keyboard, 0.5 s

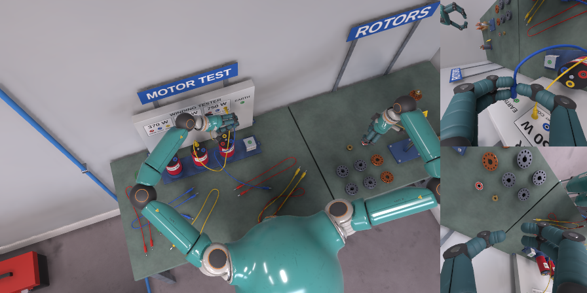R 525 1277 641, -21 98 3, -45 -7 -89, 22, tips 0 -20 129, 12 19 131, -12 19 131. L -7 1236 680, 75 60 27, -60 79 -9, 4, tips 0 12 130, 12 -8 130, -12 -10 131. Base. Camera 1548, -5 90 43, 100 5 0

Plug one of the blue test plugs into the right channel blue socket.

L> a46 f60 w51 i2 q9 j7 x4 index 0 -1 0
